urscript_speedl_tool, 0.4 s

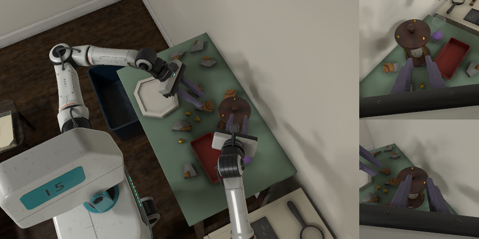R 110 1100 535, 18 55 81, 97 6 -25, 35. L -18 1163 653, 67 70 -24, -34 0 -94, 30. Base. Camera 1370, -7 89 44, 100 8 0

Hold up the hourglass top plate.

speedl(in_tool([0.005, -0.060, 0.142, -0.20, -0.19, 0.00]), a=5) # right
rq_move(185) # right
speedl(in_tool([0.001, 0.001, -0.001, 0.00, 0.00, -0.01]), a=5) # left
rq_move(195) # left
set_base([0.000, 0.000, 0.000])
